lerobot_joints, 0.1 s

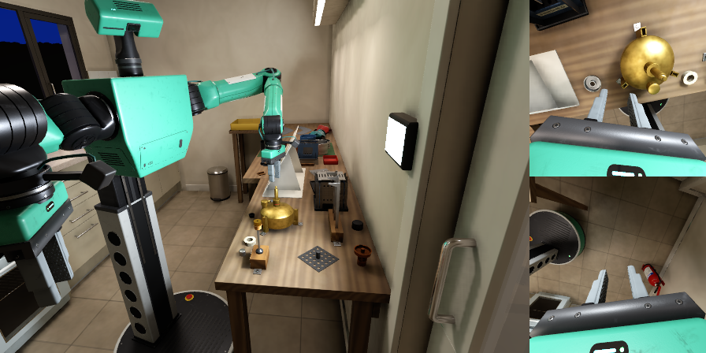R joints 129 93 -117 112 92 -101 -18, 424 -551 325, 0 -1 -100, 61 -79 0, 34. L joints 105 55 -125 129 -97 67 -118, 434 249 170, 0 0 -100, -19 -98 0, 35. Torso joints 772. Base. Camera 789 -705 566, -36 86 -36, 93 37 -5
{"right_j1.pos": 128.5, "right_j2.pos": 93.2, "right_j3.pos": -117.2, "right_j4.pos": 111.9, "right_j5.pos": 91.9, "right_j6.pos": -101.3, "right_j7.pos": -18.5, "right_grip.pos": 31, "left_j1.pos": 105.4, "left_j2.pos": 54.8, "left_j3.pos": -124.9, "left_j4.pos": 128.5, "left_j5.pos": -97.5, "left_j6.pos": 67.3, "left_j7.pos": -118.3, "left_grip.pos": 32, "t1.pos": 771.7, "forward.pos": 0.0, "left.pos": 0.0, "turn_left.pos": 0.0}

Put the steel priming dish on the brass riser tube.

{"right_j1.pos": 128.6, "right_j2.pos": 93.2, "right_j3.pos": -117.0, "right_j4.pos": 111.9, "right_j5.pos": 92.0, "right_j6.pos": -101.5, "right_j7.pos": -18.4, "right_grip.pos": 31, "left_j1.pos": 100.9, "left_j2.pos": 59.8, "left_j3.pos": -122.6, "left_j4.pos": 129.3, "left_j5.pos": -100.8, "left_j6.pos": 68.5, "left_j7.pos": -99.5, "left_grip.pos": 32, "t1.pos": 770.6, "forward.pos": 0.0, "left.pos": 0.1, "turn_left.pos": 0.0}
